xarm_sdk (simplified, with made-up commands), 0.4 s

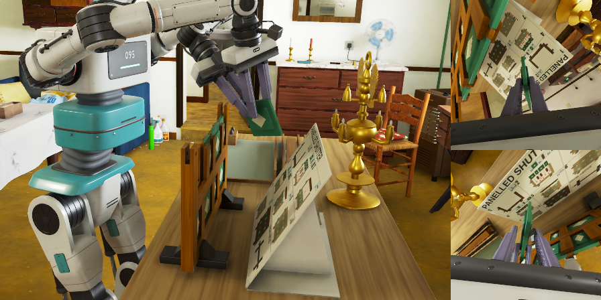R 579 -104 312, 13 28 -95, -51 -81 -30, 38. L 541 -76 302, 72 -19 -67, 50 81 31, 17. Base. Camera 914 -1184 546, -35 89 -29, 93 37 3
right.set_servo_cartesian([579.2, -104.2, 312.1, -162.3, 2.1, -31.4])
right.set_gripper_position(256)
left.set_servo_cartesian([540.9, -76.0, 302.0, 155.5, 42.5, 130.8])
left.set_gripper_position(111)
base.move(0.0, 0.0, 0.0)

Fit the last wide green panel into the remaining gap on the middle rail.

right.set_servo_cartesian([578.7, -104.3, 310.0, -162.3, 2.0, -31.4])
right.set_gripper_position(3)
left.set_servo_cartesian([540.6, -76.1, 302.4, 155.4, 42.5, 130.8])
left.set_gripper_position(0)
base.move(0.0, 0.1, 0.0)
